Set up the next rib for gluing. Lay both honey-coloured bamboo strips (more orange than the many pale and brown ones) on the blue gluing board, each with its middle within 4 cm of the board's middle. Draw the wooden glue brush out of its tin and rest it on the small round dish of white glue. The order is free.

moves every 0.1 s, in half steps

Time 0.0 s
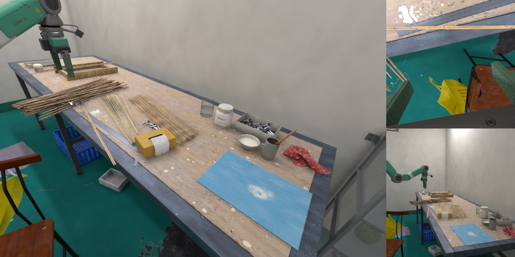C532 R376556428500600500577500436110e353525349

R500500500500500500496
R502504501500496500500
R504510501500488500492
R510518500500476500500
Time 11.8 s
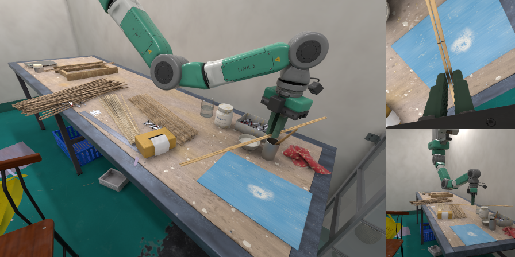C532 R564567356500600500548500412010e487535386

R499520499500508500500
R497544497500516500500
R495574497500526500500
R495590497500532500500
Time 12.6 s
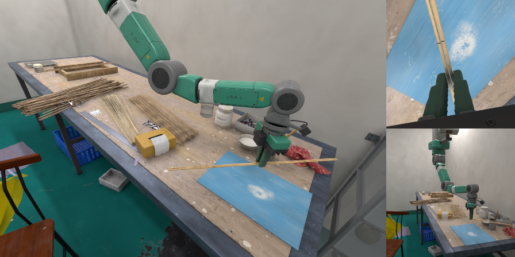C532 R563597355500600500512500401010e484540390

R495602497499532499500
R497594497500524500500
R499582499500514500500
R500568500
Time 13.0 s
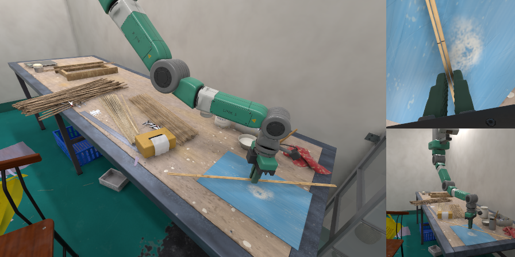C532 R562615354499600501498501400010e486539391

R500548500
R501530499
R501514499499500499500
R500506500
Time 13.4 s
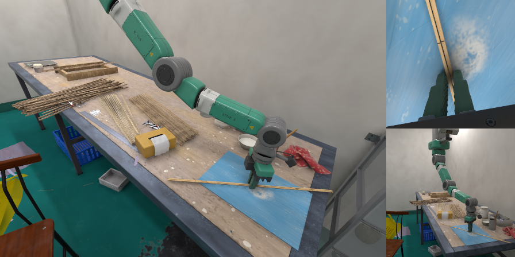C532 R562621354500600500498500400010e488537390

hold
hold
hold
R500500500500500500512
hold
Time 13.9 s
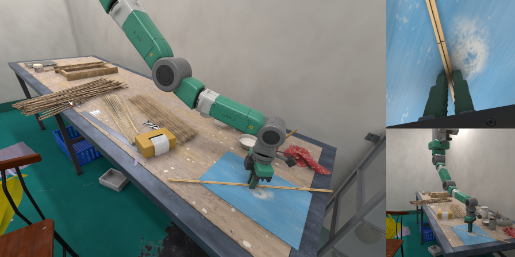C532 R562621354500600500498500400020e487537390

hold
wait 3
R501478501
R504454504499502499500
R517430519495510494500
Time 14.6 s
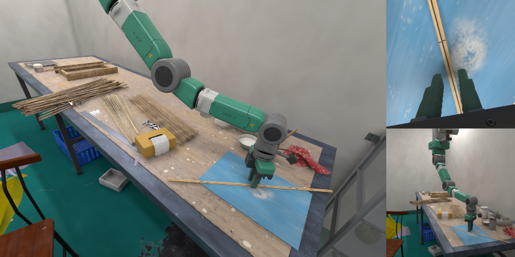C532 R563617354501600500497500400022e486539391

R531420534492520488500
R544416549488528484500
R549418555487532482500
R550418557486534481500
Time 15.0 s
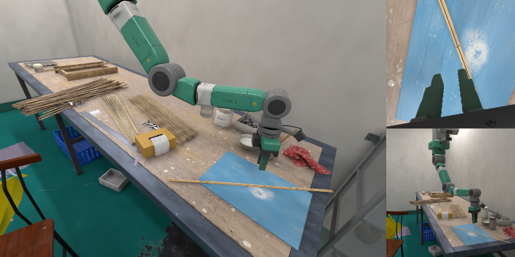C532 R570601362509599492481494402022e483544397

R552418558487534479500
R550420557488534481500
R550422557488532481504
R552428558486532481500
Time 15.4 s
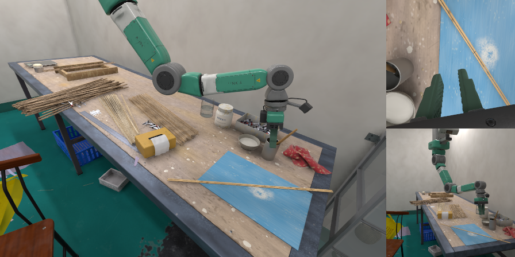C532 R579586373519596480458490410026e485545403

R553438560486532481506
R554450564487534479500
R556462563487532479509
R553476563487532482500
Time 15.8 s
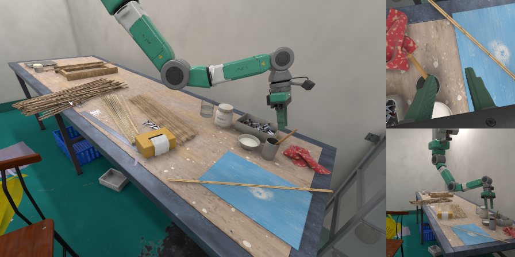C532 R590576385526591466438489422041e490542410

R550484560487528482504
R541490549490522485500
R526496536494516490500
R515498516
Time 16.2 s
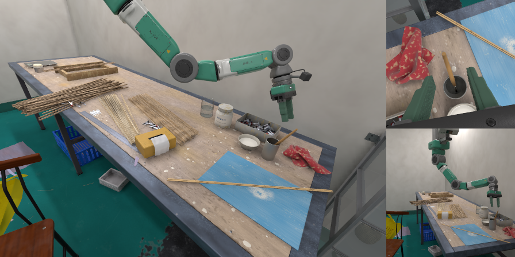C532 R597573394528586457426490433045e496537416

hold
R500500500499500499500
hold
R500500500500500500500
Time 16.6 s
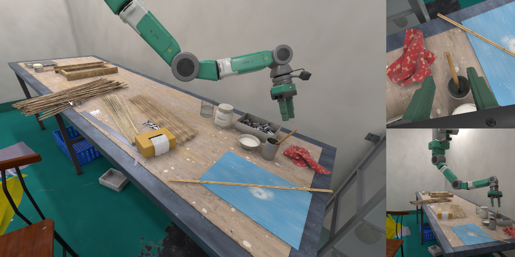C532 R598573395528585455424491435045e496537416

R501504499499500499497
R503510495493500493500
R503520492485498486500
R505526488477496480496
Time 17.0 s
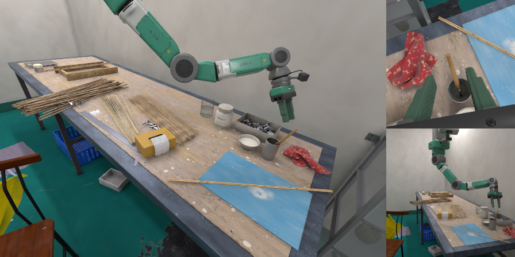C532 R599575395532581451424491436042e495539416

R506532486473496476492
R508534488472496474500
R509534486473496473496
R511534482475496474500
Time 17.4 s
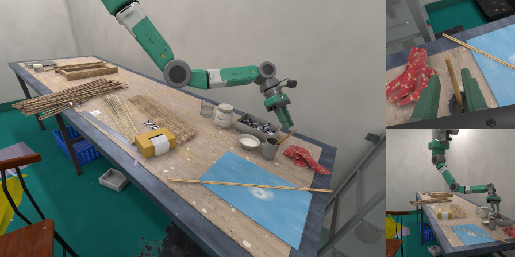C532 R600581392545566439424492435030e488544417

R513534478480498480500
R518530476488498489500
R518520478
hold
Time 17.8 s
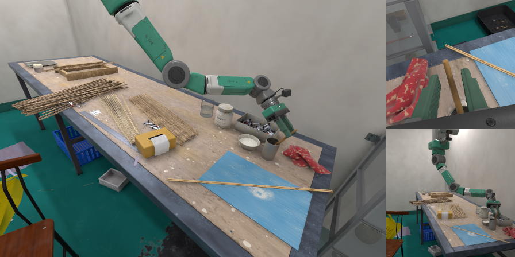C532 R603587388551555434424492435030e488544417

hold
hold
hold
R500500500500500500470
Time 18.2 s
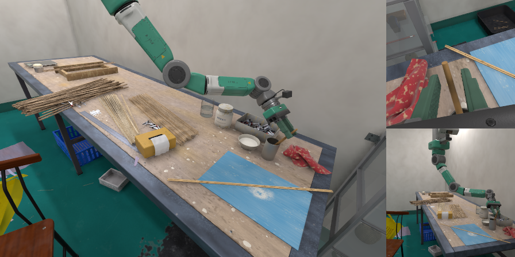C532 R604587387551555434424492435030e488544416

hold
hold
hold
R501496499
R504476496
